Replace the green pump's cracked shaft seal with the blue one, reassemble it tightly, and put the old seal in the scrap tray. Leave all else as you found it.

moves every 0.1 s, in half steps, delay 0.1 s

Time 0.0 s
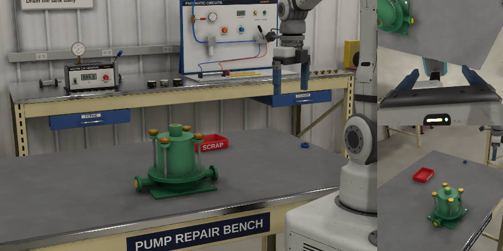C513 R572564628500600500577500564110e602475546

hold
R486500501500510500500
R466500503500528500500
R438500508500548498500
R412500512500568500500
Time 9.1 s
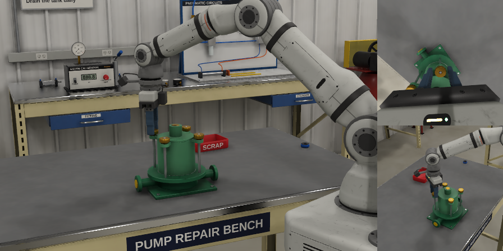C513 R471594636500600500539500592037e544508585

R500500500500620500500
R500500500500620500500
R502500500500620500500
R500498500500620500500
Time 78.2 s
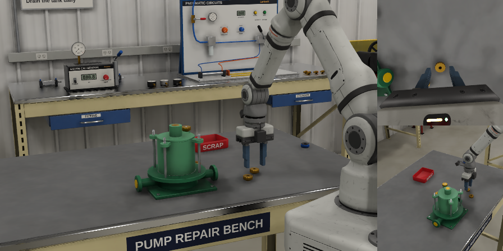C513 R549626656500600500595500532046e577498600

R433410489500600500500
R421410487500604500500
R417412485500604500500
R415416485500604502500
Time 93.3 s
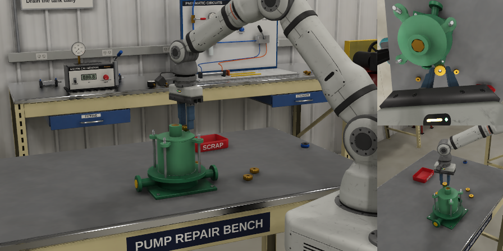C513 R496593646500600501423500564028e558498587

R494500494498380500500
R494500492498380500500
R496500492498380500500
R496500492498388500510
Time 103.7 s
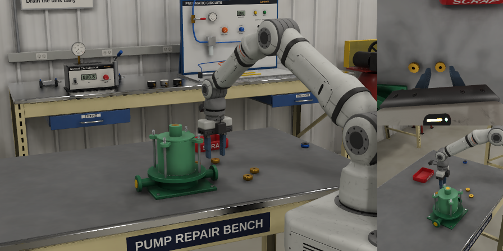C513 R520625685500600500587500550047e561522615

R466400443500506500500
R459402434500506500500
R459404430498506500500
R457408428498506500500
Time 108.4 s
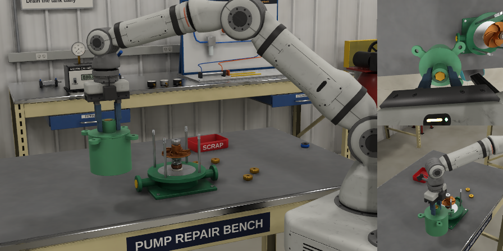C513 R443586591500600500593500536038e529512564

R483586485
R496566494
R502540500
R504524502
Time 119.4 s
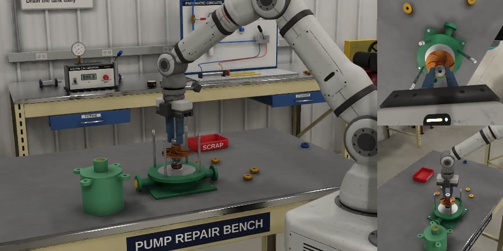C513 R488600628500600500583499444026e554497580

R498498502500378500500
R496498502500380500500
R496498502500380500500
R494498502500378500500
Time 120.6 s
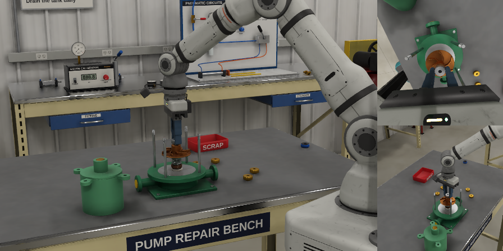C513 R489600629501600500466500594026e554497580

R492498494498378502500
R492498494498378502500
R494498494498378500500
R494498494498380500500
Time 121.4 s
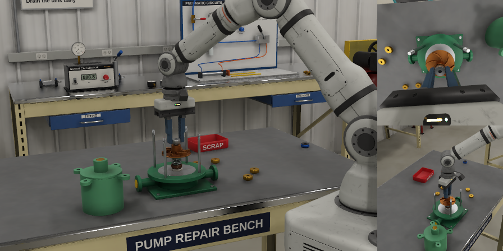C513 R488600629500600501412500453026e554497580

hold
R502500500500508500500
R500500500500548500500
R500500498500592500500
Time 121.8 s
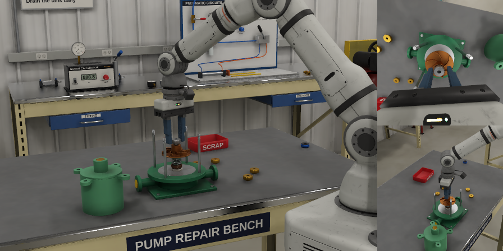C513 R488599629500600500415500447035e554497580

R500500498500616500500
R500500500500620500500
R500500500500620500500
R500500500500620500500
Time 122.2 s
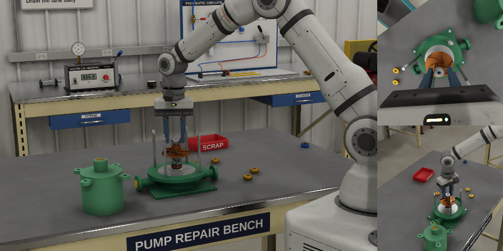C513 R488599629500600500403500525035e554497580

R502500500500620500500
R502500500500620500500
R500498500500620500500
R500498500500620500500
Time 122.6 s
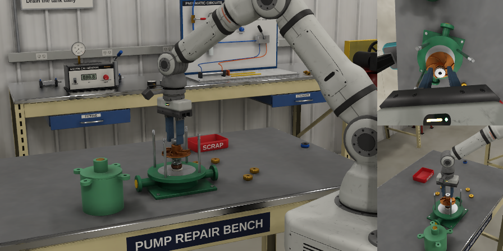C513 R488600629500600500448500585035e554497580

R500500500500620500500
R500500500500620500500
R500500500500620500500
R500500500500618500500
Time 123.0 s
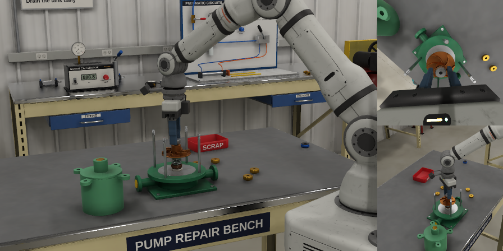C513 R488599629500600500532500595035e554497580

R500500500500618500500
R500498500500620500500
R500498500500620500500
R500498498502620500500
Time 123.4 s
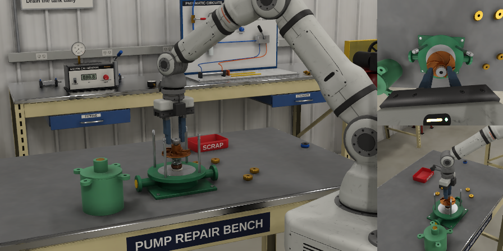C513 R488599629500600500596500527035e554497580

R500500498502620500500
R500500500500620502500
R502500500500620502500
R502500500500612500481
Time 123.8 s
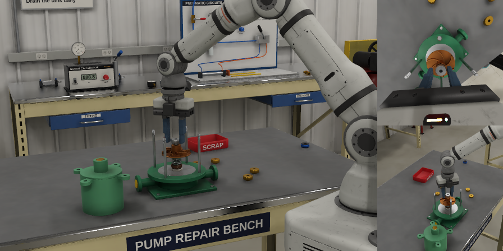C513 R488599629500600500588500453035e554497580

R500500500500572500500
R500500500500528500500
hold
hold
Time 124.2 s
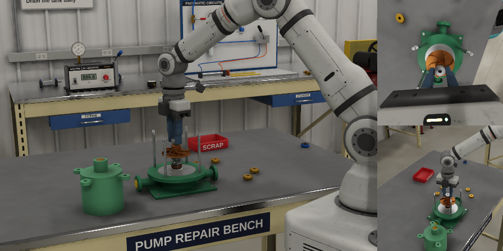C513 R488600629500600500552500414027e554497580

hold
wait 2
R500498500500452500500
R500498500500402500500
R500498500500382500500
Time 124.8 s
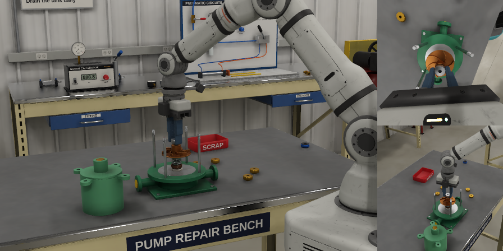C513 R488600628500600500562500421026e554497580

R498498502500380500500
R498498502500380500500
R496498502500380500500
R496498502500378500500
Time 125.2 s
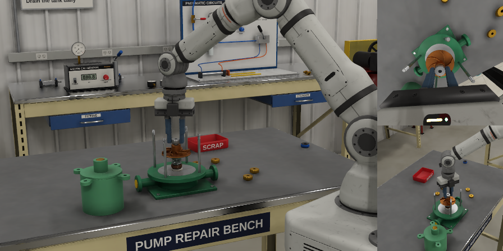C513 R489599628500600500600500496026e554497580

R494498502500378500500
R494498502500380500500
R492498502500380500500
R492498500500378502500
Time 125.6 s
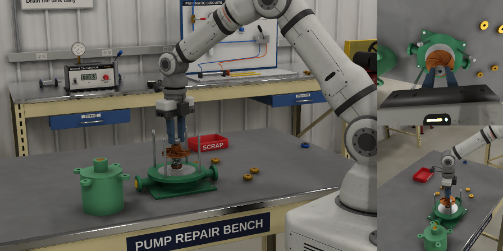C513 R489599628501600499568500574026e554497580

R490498500500378502500
R490498498500380502500
R490498498500380502500
R490498496500378502500
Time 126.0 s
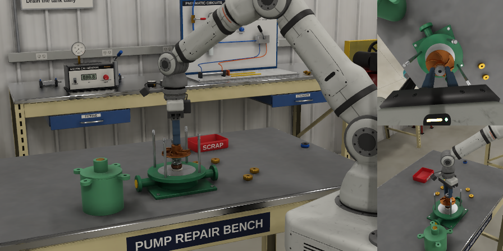C513 R489599629501600500477500597026e554497580

R490498496498378502500
R492498494498380502500
R492498494498380502500
R494498494498378500500
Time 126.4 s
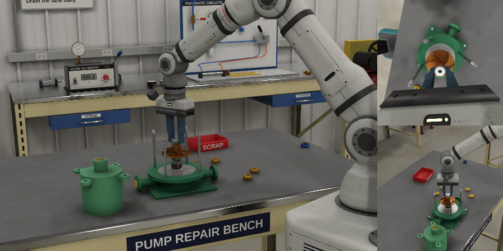C513 R489599629501600501411500545026e554497580

R494498492498378500500
R496498492498380500500
R496498492498388500510
R498498492498428500509
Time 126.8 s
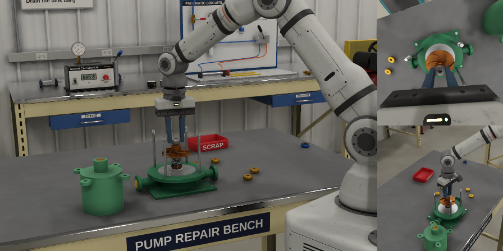C513 R488599629500600501408500461026e554497580

R498498494498472500500
R498498496498494498500
R500500500498508498500
R500500500500548500500
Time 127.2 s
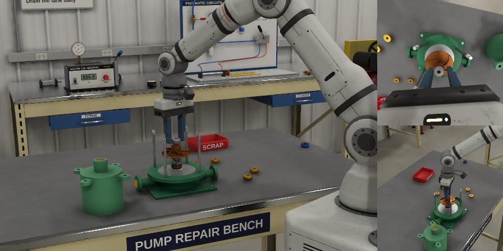C513 R488599629500600500419500442035e554497580

R500500500500592502500
R502500500500614500500
R502500500500620500500
R500500500500620500500
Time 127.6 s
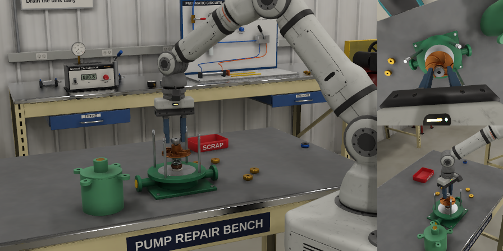C513 R488599629500600500400500493035e554497580

R500498498500620500500
R500500500500620500500
R500500500500620500500
R500500500500620500500
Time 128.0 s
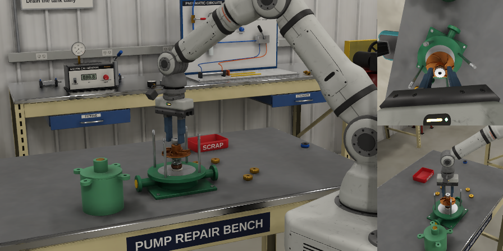C513 R488599629500600500438500579035e554497580

R500498500500620500500
R500498500500620500500
R500500500500620500500
R500500500500620500500
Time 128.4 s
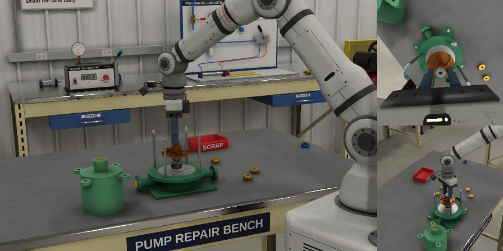C513 R488599629500600500521500598035e554497580

R500500500500620500500
R500500498500620500500
R500500498500620500500
R500498500500620500500
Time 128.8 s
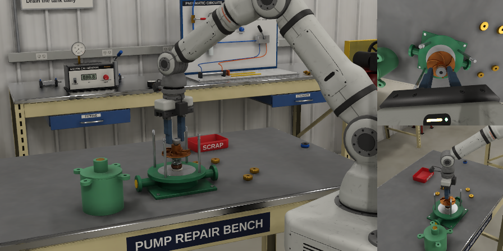C513 R488599629500600500583500556035e554497580

R500498500500620500500
R502500500500620500500
R500500500500620500500
R500500500500620500500
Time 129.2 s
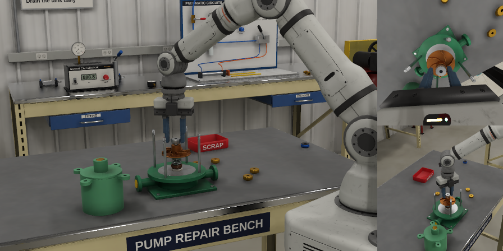C513 R488599629500600500596500473035e554497580

R500500500500612500481
R500498500502570500500
R500498500502526500500
R500500500500504500500
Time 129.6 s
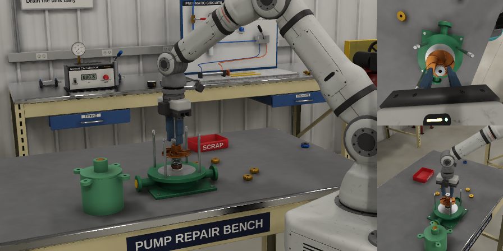C513 R488599629500600500552500415029e554497580

R500500500
hold
hold
hold
R500500500500452500500
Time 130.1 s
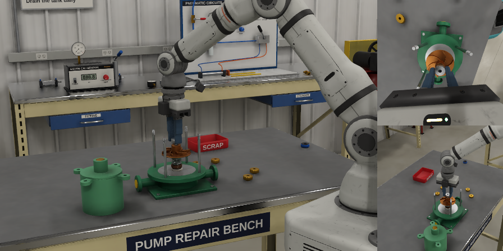C513 R488599629500600500552500415026e554497580

R500500500500404500500
R500500500500382500500
R500500502500380500500
R498500502500380500500
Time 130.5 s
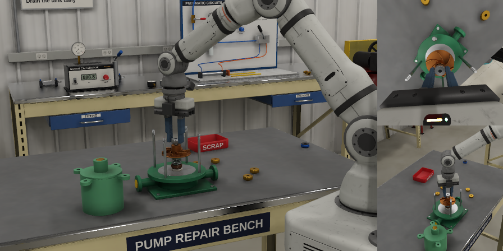C513 R488599628500600500593500464026e554497579

R496500502500380500500
R496500502500380500500
R494500502500380500500
R494500502500380500500
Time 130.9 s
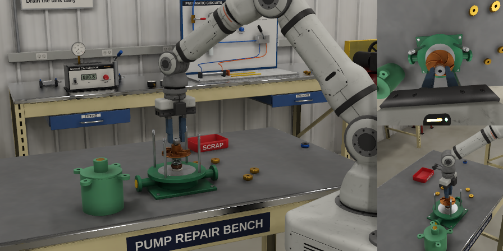C513 R489599628500600500588500548026e554497579

R492500502500378500500
R492500500500378500500
R490500500500380502500
R490500498500380502500
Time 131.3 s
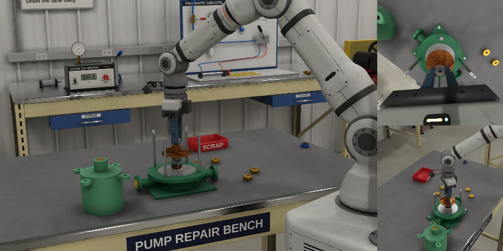C513 R489599629501600500509500600026e554497580

R490500498500380502500
R490500496500380502500
R490500496498380502500
R492500494498378502500
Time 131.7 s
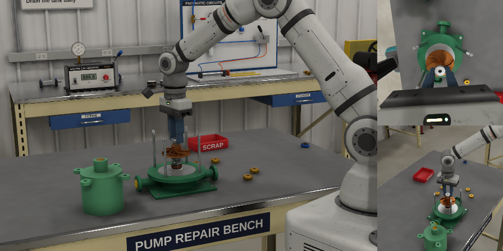C513 R489599629501600500438500578026e554497580

R492500494498378502500
R492498492498380500500
R494496494498380500500
R496494494498380502500
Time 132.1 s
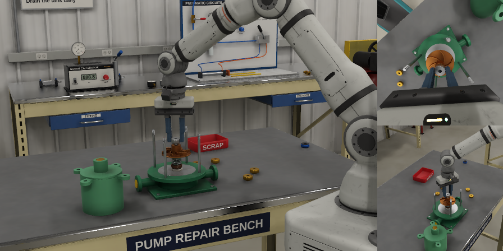C513 R488599629501600500400501502026e554497580

R496492494498388502500
R498492494498428500500
hold
R500500498500496500500
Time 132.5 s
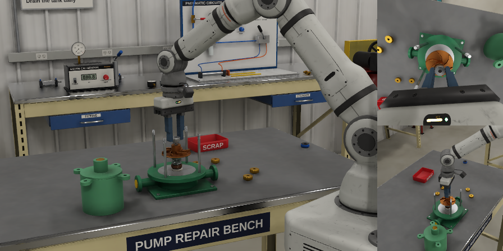C513 R488598629500600500419500442026e554497579

hold
hold
R500476500500508500500
R504454504500520500500
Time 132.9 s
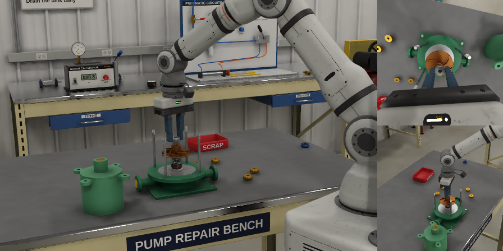C513 R488596629500600500418500443026e554496579

R517444515500552500500
R531448529500582500500
R552466552500600500500
R569486567500606500500
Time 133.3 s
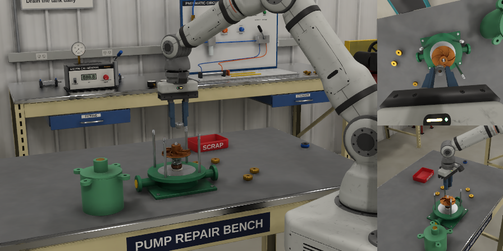C513 R492587633500600500402500482026e558494578

R577502575500610500500
R577512575502610500500
R575524573502610500500
R571532569500608500500
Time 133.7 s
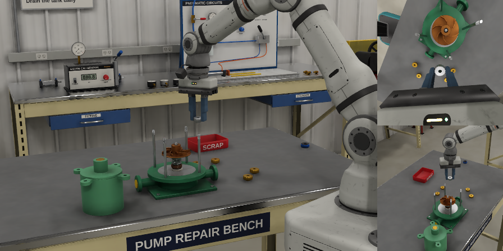C513 R508588649500600500418500558026e565494584

R567544565500608500500
R565556561500610498500
R560566558500610498500
R556574556500610500500
